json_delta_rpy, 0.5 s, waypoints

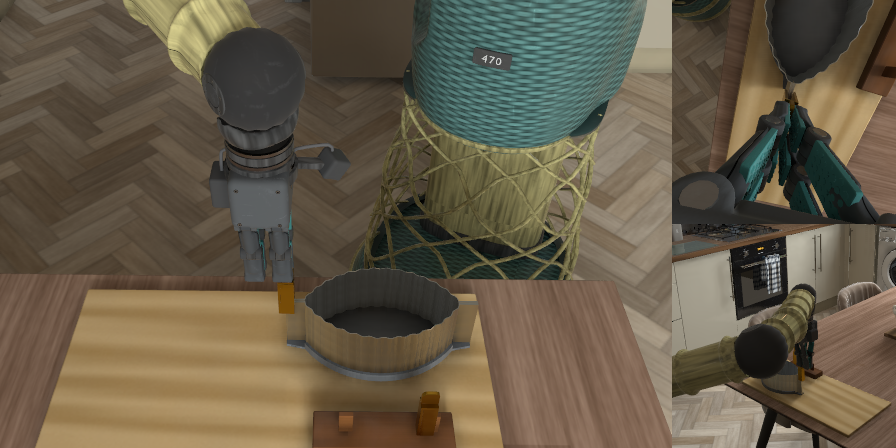R 747 -116 146, 0 0 -100, 93 37 0, 3. Camera 1210 147 710, -67 -27 -69, -39 92 2

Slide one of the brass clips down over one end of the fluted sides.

{"arm": {"position": {"x": -1.9, "y": 6.0, "z": -30.9}, "rotation": {"roll": -0.4, "pitch": -0.2, "yaw": 0.5}, "grip": 0.00}}
